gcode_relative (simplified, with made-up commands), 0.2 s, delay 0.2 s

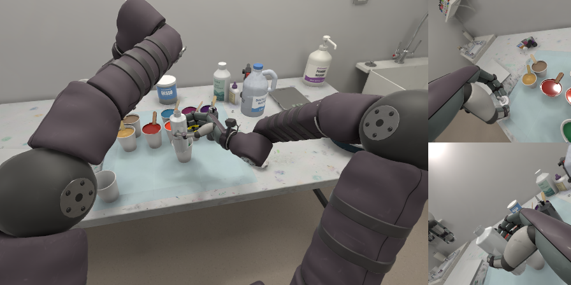R 600 -141 203, 41 90 -14, 91 -41 6, 44, tips 15 10 140, 21 69 140, 4 69 140, -12 67 136, -27 66 121. L 648 -5 291, 0 0 -100, -61 -79 0, 19, tips 16 -25 139, 24 -60 140, 7 -59 140, -9 -37 58, -23 -35 52. Camera 51 -33 624, 69 -28 -66, -38 -93 0

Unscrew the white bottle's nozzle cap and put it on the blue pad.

T1 G91 G1 X-0.2 Y-1.0 Z0.1 A0.0 B0.0 C0.0 S28.4
T2 G91 G1 X0.0 Y2.9 Z-43.9 A0.2 B0.3 C-8.1 S4.0
